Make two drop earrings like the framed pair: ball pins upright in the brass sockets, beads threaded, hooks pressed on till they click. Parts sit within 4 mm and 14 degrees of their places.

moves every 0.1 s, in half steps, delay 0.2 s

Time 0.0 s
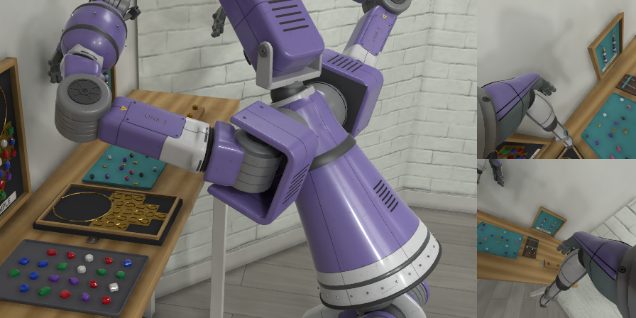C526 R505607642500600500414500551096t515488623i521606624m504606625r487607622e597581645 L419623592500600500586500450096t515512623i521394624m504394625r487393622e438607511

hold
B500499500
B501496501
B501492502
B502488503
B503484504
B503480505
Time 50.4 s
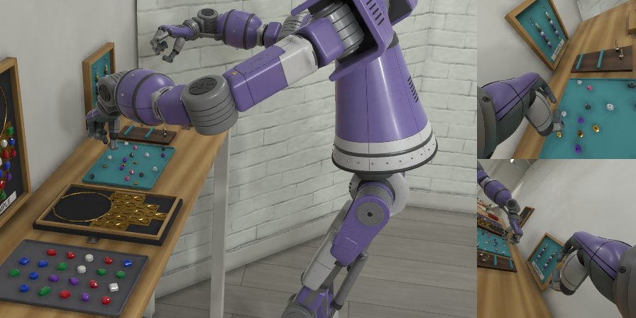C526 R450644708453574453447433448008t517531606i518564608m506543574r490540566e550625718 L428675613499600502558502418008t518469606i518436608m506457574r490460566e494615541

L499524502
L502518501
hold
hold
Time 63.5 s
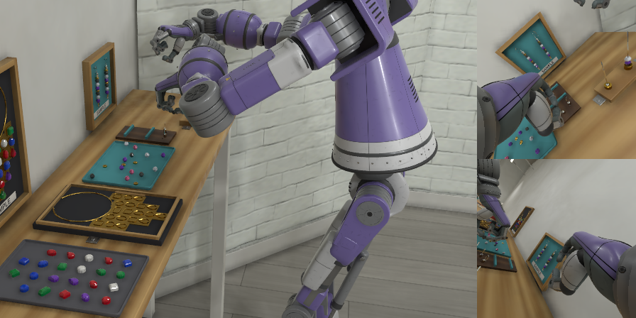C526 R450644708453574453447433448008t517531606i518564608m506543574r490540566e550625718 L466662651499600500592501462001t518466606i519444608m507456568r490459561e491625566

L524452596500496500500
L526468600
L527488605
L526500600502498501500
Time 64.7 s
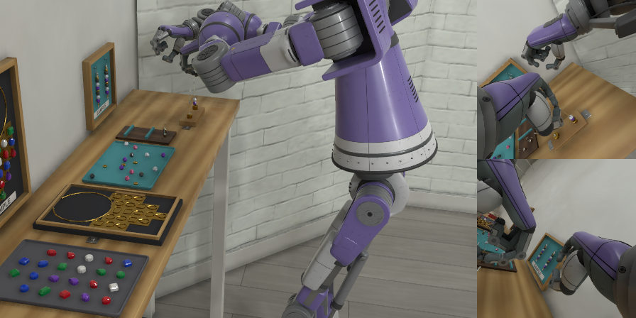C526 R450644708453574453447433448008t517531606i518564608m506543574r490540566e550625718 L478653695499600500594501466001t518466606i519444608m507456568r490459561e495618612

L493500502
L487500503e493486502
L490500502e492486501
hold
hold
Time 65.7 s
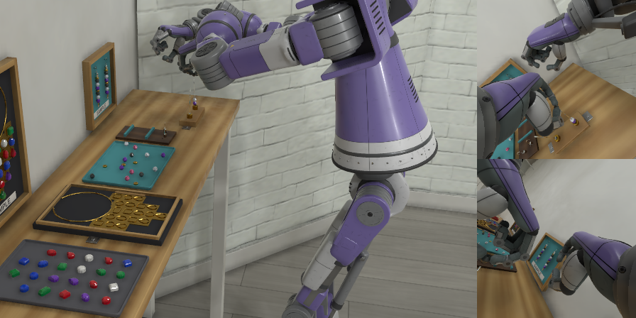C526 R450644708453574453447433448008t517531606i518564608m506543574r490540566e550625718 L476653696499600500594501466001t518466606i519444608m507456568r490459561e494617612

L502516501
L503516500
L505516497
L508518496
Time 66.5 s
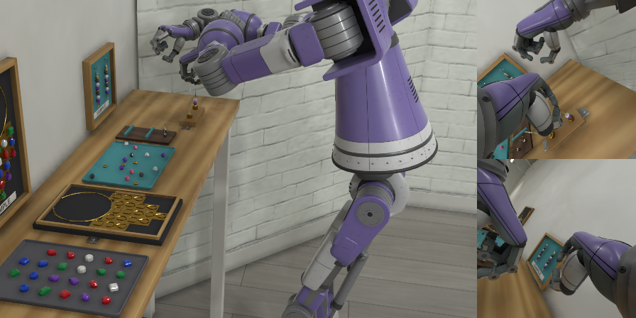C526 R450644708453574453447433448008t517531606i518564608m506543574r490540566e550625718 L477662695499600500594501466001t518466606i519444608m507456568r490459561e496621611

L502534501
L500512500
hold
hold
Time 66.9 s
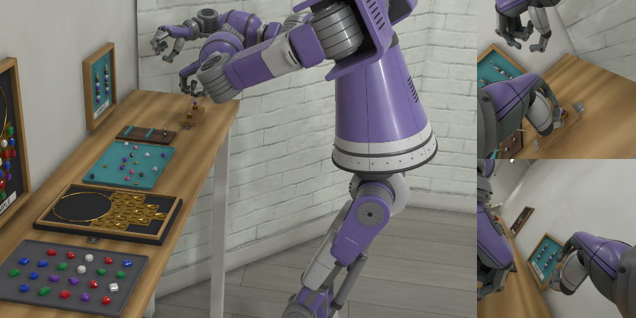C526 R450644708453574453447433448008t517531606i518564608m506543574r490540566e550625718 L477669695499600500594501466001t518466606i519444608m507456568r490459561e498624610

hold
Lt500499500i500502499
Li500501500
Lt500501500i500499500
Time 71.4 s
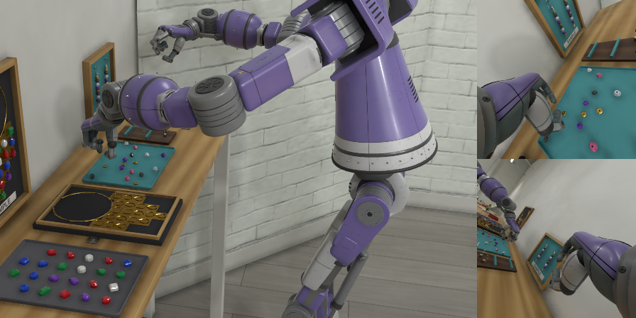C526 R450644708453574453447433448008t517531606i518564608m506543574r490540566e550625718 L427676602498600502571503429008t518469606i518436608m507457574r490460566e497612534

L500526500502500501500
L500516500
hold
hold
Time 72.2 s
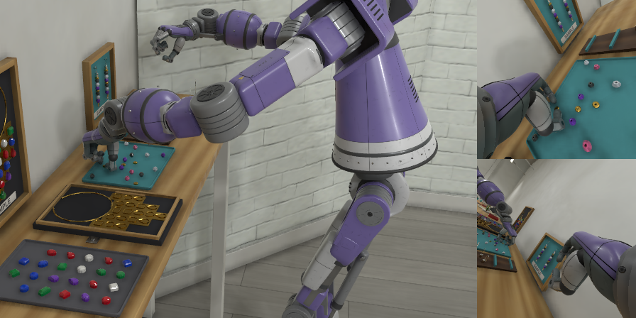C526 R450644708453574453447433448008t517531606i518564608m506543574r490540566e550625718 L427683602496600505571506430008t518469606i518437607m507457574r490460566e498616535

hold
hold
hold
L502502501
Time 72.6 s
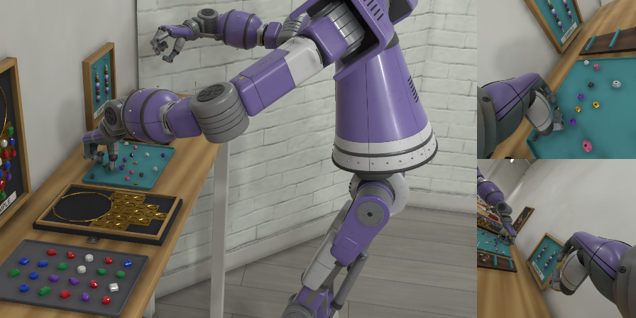C526 R450644708453574453447433448008t517531606i518564608m506543574r490540566e550625718 L427683602496600505571506430008t518469606i518437607m507457574r490460566e498616535

hold
hold
L502504501
hold
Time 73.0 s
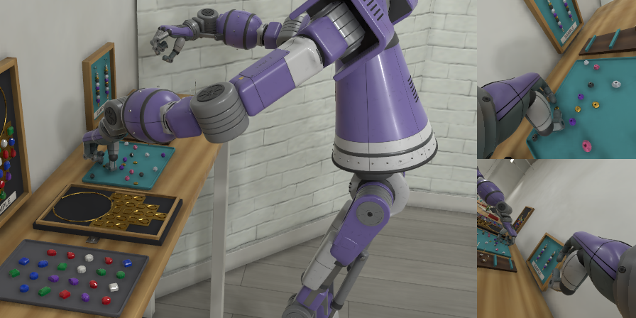C526 R450644708453574453447433448008t517531606i518564608m506543574r490540566e550625718 L427683602496600505571506430008t518469606i518437607m507457574r490460566e498616535

hold
hold
Li499499501
L503504500
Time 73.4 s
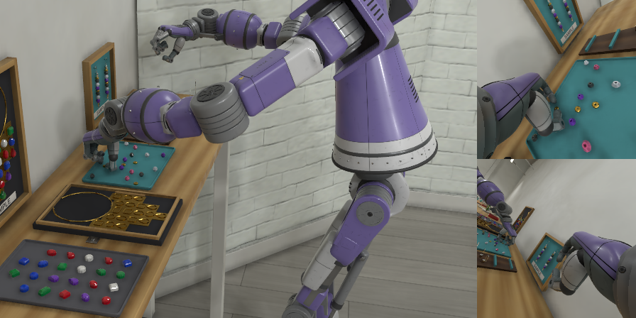C526 R450644708453574453447433448008t517531606i518564608m506543574r490540566e550625718 L427683602496600505571506430008t518469606i518437607m507457574r490460566e498616535

Lt499496500i500503501
Lt500495500i501505500
hold
Li501505500
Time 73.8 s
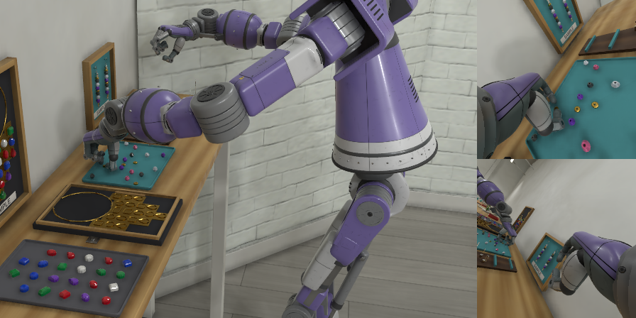C526 R450644708453574453447433448008t517531606i518564608m506543574r490540566e550625718 L427683602496600505571506430004t517467606i518439608m507457574r490460566e498616535

Lt500499500i501505500
Lt500499500
Lt499498500i500505499
Lt500501499i500502499
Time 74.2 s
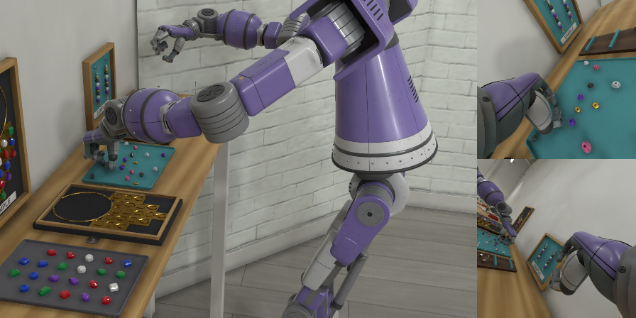C526 R450644708453574453447433448008t517531606i518564608m506543574r490540566e550625718 L427682602496600505571507430000t518464606i519443608m507457574r490460566e498616535

Lt500498498i500504497m500499498r500500498
Lt501498498m500500497r500500497
L501500498t501496498i501504498m500500497
L502484501m500500497r500500497
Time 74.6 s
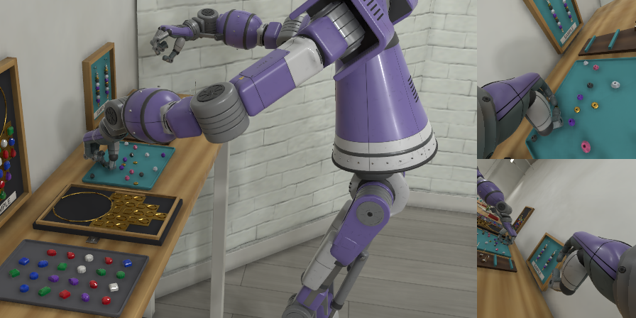C526 R450644708453574453447433448008t517531606i518564608m506543574r490540566e550625718 L427683602496600505571506430000t517465606i519444607m507456572r490460564e498616535

L505468509m500500497r500500497
L516460531500494500500m500500497
L529462553498490499500m500500497r500500497
L539462574498488499500
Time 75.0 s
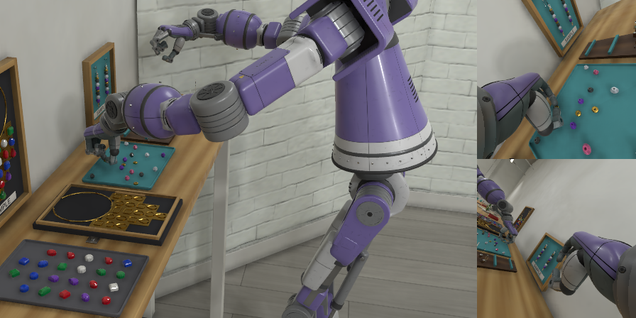C526 R450644708453574453447433448008t517531606i518564608m506543574r490540566e550625718 L429677605496600504572506431000t518465606i519444608m507457568r490460561e498614534

L545464587498488499500m500500497r500499498
L550464593498486499500e478512542
L548464589500486497500
L550464593500486497500m500499499r500499499
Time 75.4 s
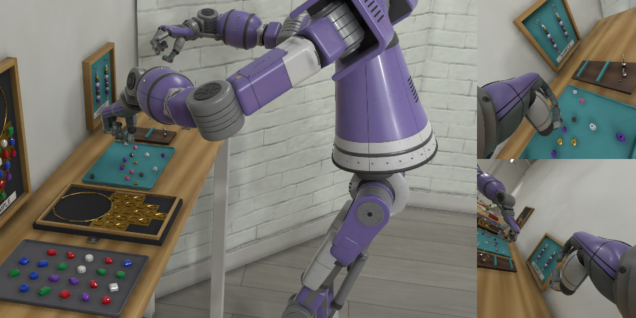C526 R450644708453574453447433448008t517531606i518564608m506543574r490540566e550625718 L438670622496600503578504437000t518465606i519444608m507456565r490459558e495616540

L550464593498486499500
L550464593498486499500
L549464591498486499500
L549464591500486497500e481504591
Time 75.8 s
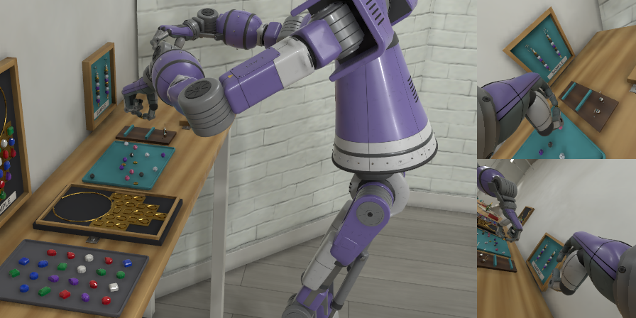C526 R450644708453574453447433448008t517531606i518564608m506543574r490540566e550625718 L448662642497600502584503446000t518465606i519444608m507456564r490458557e490620554

L548464589498486499500e483498595
L547466591498486499500e488496602
L550468593498486499500e494496607
L551466595498486499500e503492609
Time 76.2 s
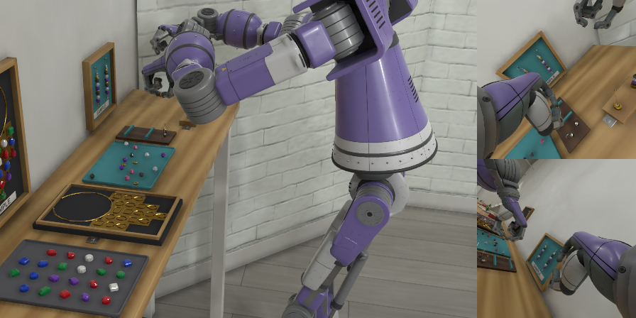C526 R450644708453574453447433448008t517531606i518564608m506543574r490540566e550625718 L459654661498600501589502455000t518465606i519444608m507456564r490458557e487621574

L551476592498488499500e511490605
L553488596500492500500e520490605
L550496593500494500500
L546502585500496500500
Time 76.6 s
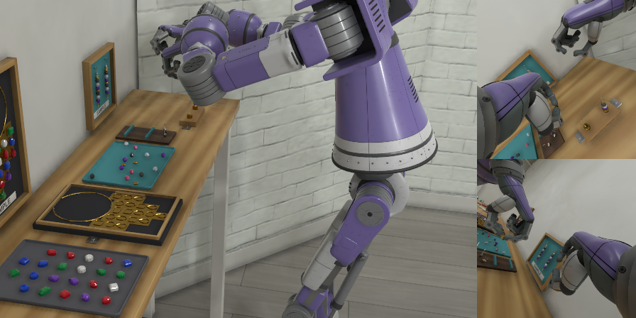C526 R450644708453574453447433448008t517531606i518564608m506543574r490540566e550625718 L468649678499600500593501463000t518465606i519444608m507456564r490458557e488619592

L536508566500496500500
L521520541
L509526518e505498512
Le496494499
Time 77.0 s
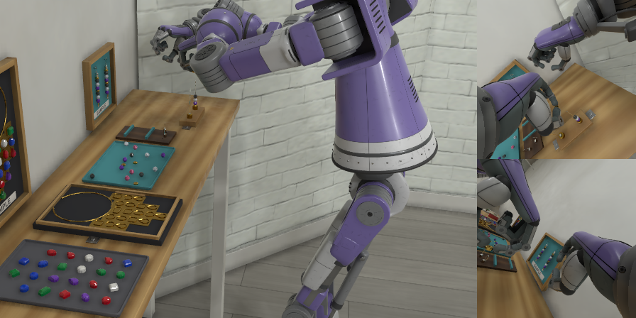C526 R450644708453574453447433448008t517531606i518564608m506543574r490540566e550625718 L477650694499600500594500466000t518465606i519444608m507456564r490458557e494618610

L500504500
hold
hold
hold
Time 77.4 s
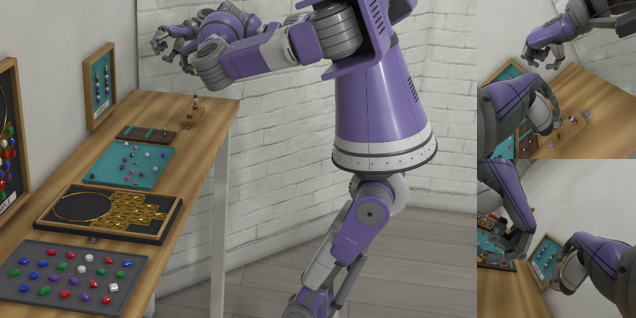C526 R450644708453574453447433448008t517531606i518564608m506543574r490540566e550625718 L477653695499600500594501466000t518465606i519444608m507456564r490458557e494617612

L500506497
L501510498
L501514498
L501518498
L500530500
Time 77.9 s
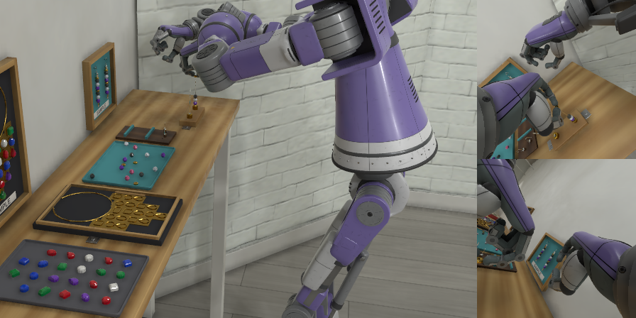C526 R450644708453574453447433448008t517531606i518564608m506543574r490540566e550625718 L477654695499600500594501466000t518465606i519444608m507456564r490458557e495618612

L500542500
L500552500
L500548500
L500530500
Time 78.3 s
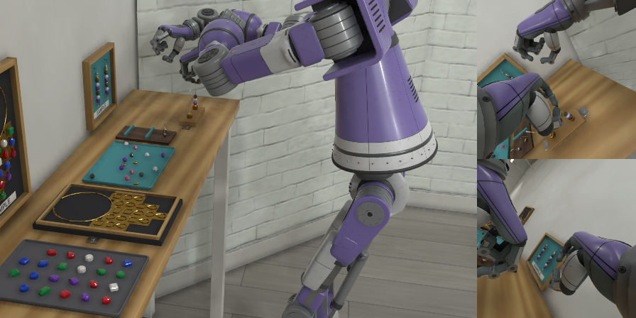C526 R450644708453574453447433448008t517531606i518564608m506543574r490540566e550625718 L478660695499600500594500466000t518465606i519444608m507456564r490458557e496621611

L500510500
hold
hold
Lt500497498i500502499
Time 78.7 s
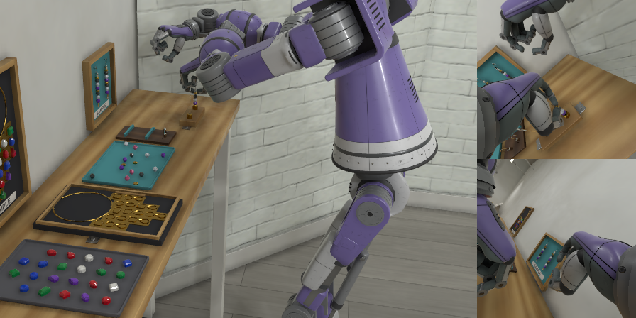C526 R450644708453574453447433448008t517531606i518564608m506543574r490540566e550625718 L478667695499600500594501466000t518465606i519444608m507456564r490458557e497624610

Lt500499500i500501500
Lt500501500i500499500
Lt500502500
Lt500503500i500497500
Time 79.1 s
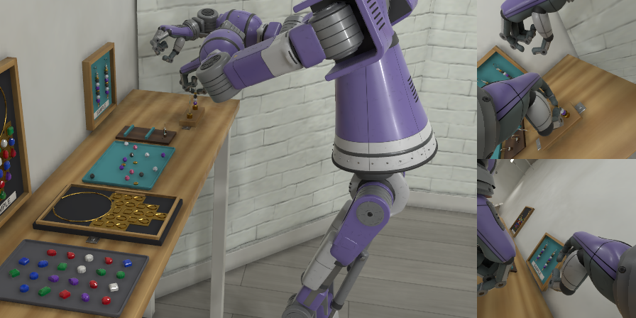C526 R450644708453574453447433448008t517531606i518564608m506543574r490540566e550625718 L478667695499600500594501466000t518465606i519444608m507456564r490458557e497624610

Lt500505500i499493500m500501504r500501504
Lt500503501i499494500m500500506r500501505
Lm500500506r500501506
L500496500m499500506r500501505
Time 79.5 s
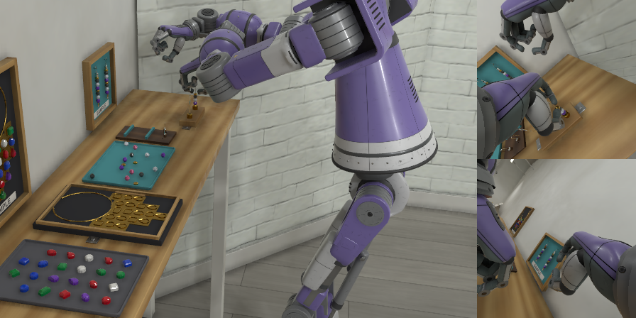C526 R450644708453574453447433448008t517531606i518564608m506543574r490540566e550625718 L478667695499600500594501466007t518469606i518439608m507456566r490459559e497624610

L500474500
L500446500m500500503e486474504
L497424495r500500501e480464502
L491418482500498500500m500500501e478464492
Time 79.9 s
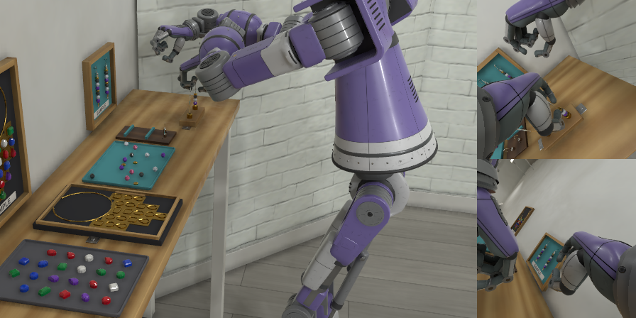C526 R450644708453574453447433448008t517531606i518564608m506543574r490540566e550625718 L478661695499600500594501466008t518470607i518436608m506456573r490460565e496621611

L480444449500496500500e471484460
L467476415500496500500e466502425
L458500395498496499500e470512405
L456500396498494499500e478508404
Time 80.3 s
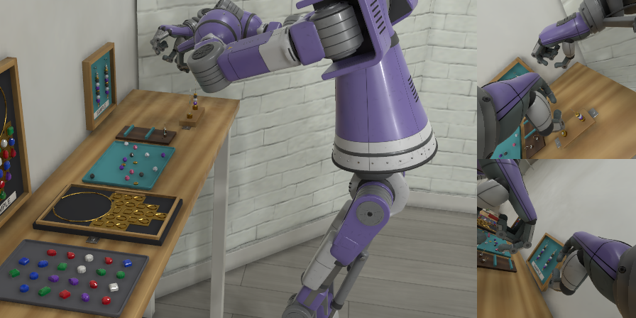C526 R450644708453574452447433448008t517531606i518564608m506543574r490540566e550626718 L474650685499600500595501468009t518470607i518436608m506456574r490460566e490618602

L458510397498492499500e485510402
L461520400500492500500e493512403
L461526397500490500500e499510401
L461526397500490500500e507506401
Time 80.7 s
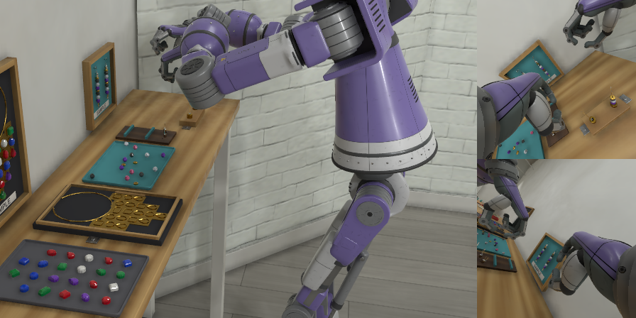C526 R450644708453574452447433448008t517531606i518564608m506543574r490540566e550625718 L466651666499600500596501472009t518470607i518436608m506457574r490460566e487619587

L461526397498490499500e510502404
L462528398498492499500e514498405
L462528398500492500500e520494407
L461524397500490500500e525490411
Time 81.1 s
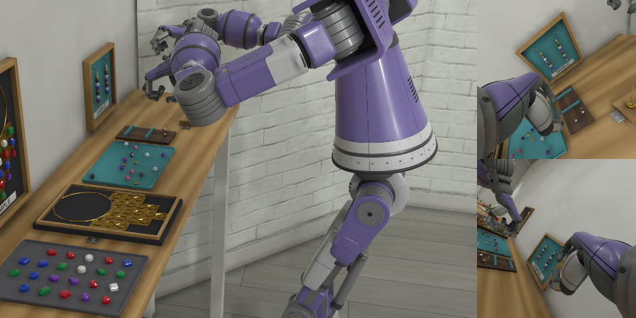C526 R450644708453574452447433448008t517531606i518564608m506543574r490540566e550625718 L458656644499600500598501478009t518470607i518436608m506457574r490460566e488621566

L462526398500490500500e527486418
L461528400500492500500e530482421
L463526401500492500500e530480426
L464526402500490500500e531478435
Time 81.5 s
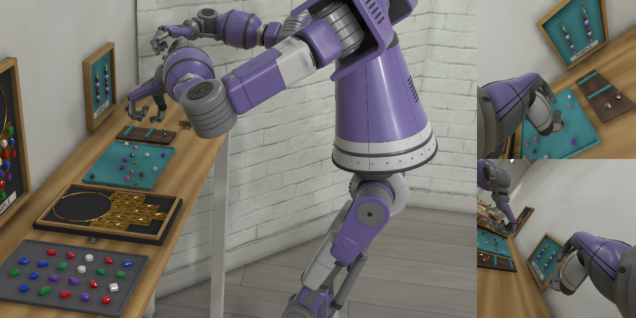C526 R450644708453574452447433448008t517531606i518564608m506543574r490540566e550625718 L449662622499600500599501485009t518470607i518436608m506457574r490460566e493619547

L464530412498492499500
L467528433500494500500
L473534457
L479532475
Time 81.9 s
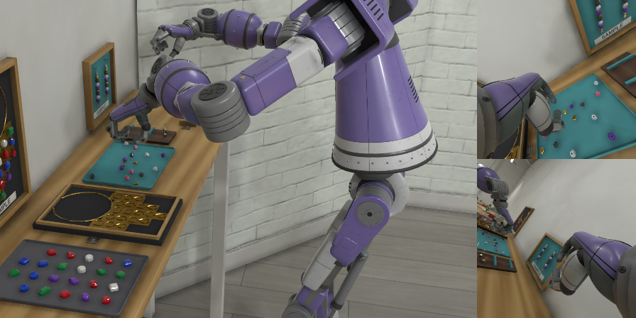C526 R450643708453574453447433448008t517531606i518564608m506543574r490540566e550625718 L441668603500600500600500490009t518470607i518436608m506457574r490460566e499614533

L488522490
hold
hold
hold
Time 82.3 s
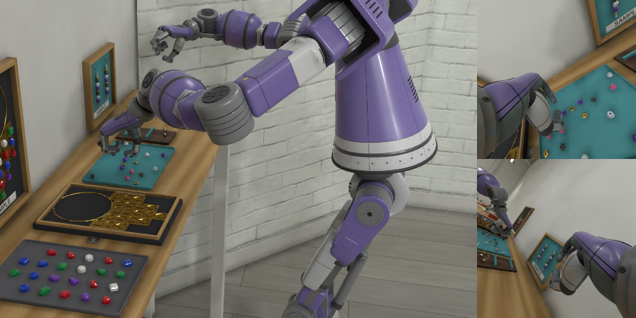C526 R450644708453574453447433448008t517531606i518564608m506543574r490540566e550625718 L438673598500600500600500491009t518470607i518436608m506457574r490460566e501615531

hold
L500518500
L498536499
L500542500
L500536500
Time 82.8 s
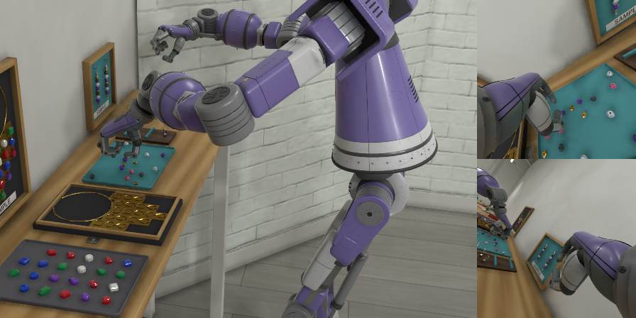C526 R450644708453574453447433448008t517531606i518564608m506543574r490540566e550625718 L438676598500600500600500491009t518470607i518436608m506457574r490460566e501615531

L500526500
L500516500
L500506500
L500502500
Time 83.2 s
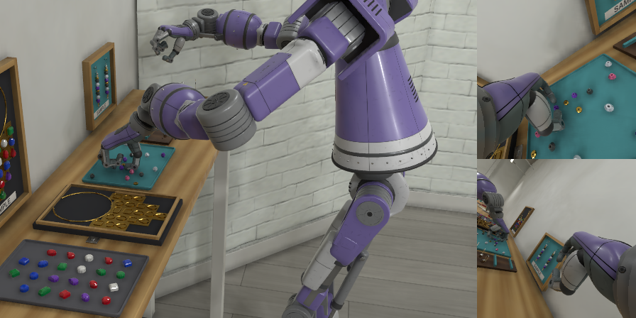C526 R450644708453574453447433448008t517531606i518564608m506543574r490540566e550625718 L438683598500600500600500492009t518470607i518436608m506457574r490460566e502619533

hold
hold
hold
hold
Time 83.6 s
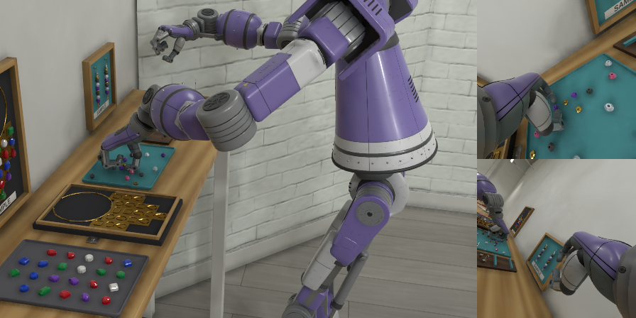C526 R450644708453574453447433448008t517531606i518564608m506543574r490540566e550625718 L438683598500600500600500491008t518470607i518437608m506457574r490460566e502619533

hold
Lt499500499
Lt500499499i500501500
Lt500495500i500505500
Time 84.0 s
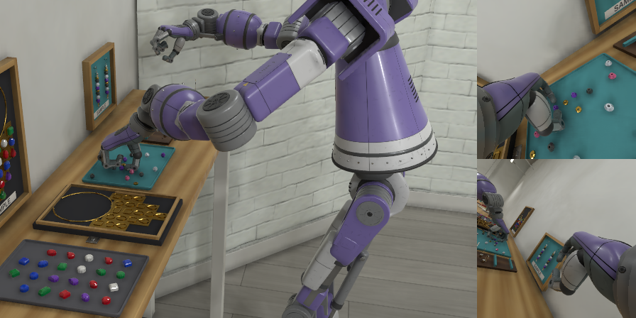C526 R450644708453574453447433448008t517531606i518564608m506543574r490540566e550625718 L438683598500600500600500491008t518470606i518437608m506457574r490460566e502619533

hold
hold
Lt500498500i501505500
Lt500501500
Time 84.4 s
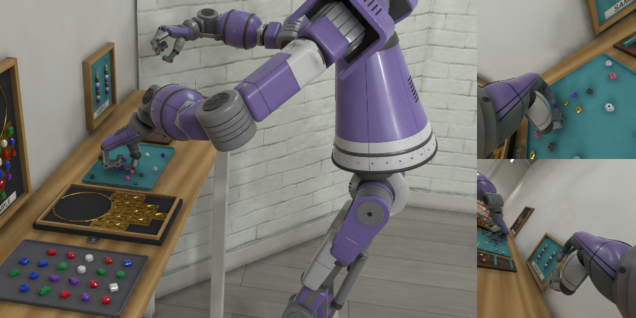C526 R450644708453574453447433448008t517531606i518564608m506543574r490540566e550625718 L438683598500600500600500492003t518466606i518440608m506457574r490460566e502619533

Lt500501499i500501499m500500499r500500499
Lm500500497r500500498
Lt500497498i500502499r500500497
L502488501t500497499i500502500m500500497r500500497
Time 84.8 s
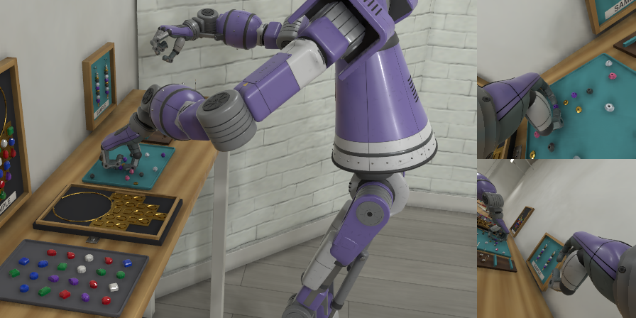C526 R450644708453574453447433448008t517531606i518564608m506543574r490540566e550625718 L438683598500600500600500491003t517466606i518442607m506456573r490460565e502619533

L502472504m500500497
L506462521500502500500r500499498
L515462541500504500500
L527464567500506500500e479504529
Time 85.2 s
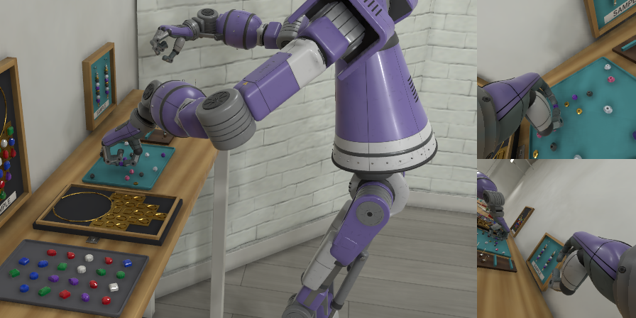C526 R450644708453574453447433448008t517531606i518564608m506543574r490540566e550625718 L438678600500600500600500491001t517466606i518442608m506456569r490460562e501618533

L533464585500508500500e473508545
L538464594500508500500e471514557
L538462594500508500500e472514562
L540464596498510499500e474514569
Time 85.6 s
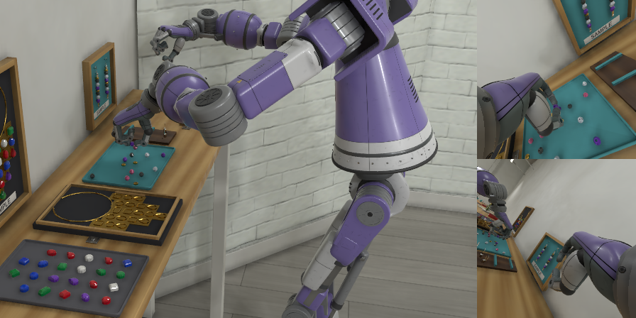C526 R450643708453574453447433448008t517531606i518564608m506543574r490540566e550625718 L445670616499600501599501486001t517465606i518442608m506456569r490459561e496619541

L537462593500510500500e475510573
L538464594500508500500e476506579
L540466596500508500500e478506583
L538464594500508500500e481500586
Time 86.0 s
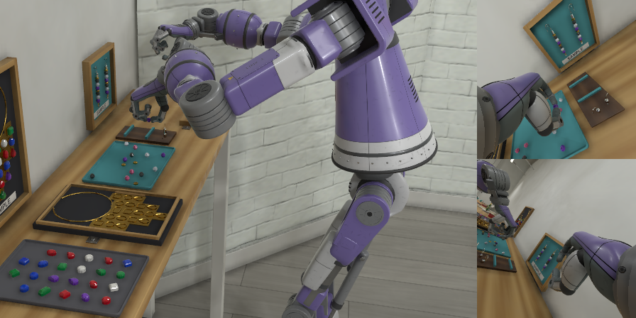C526 R450643708453574453447433448008t517531606i518564608m506543574r490540566e550625718 L452663634499600500598501480001t517465606i518442608m506456569r490459561e492621552

L540462596500510500500
L538464594500510500500
L540464596500508500500
L540466596500508500500
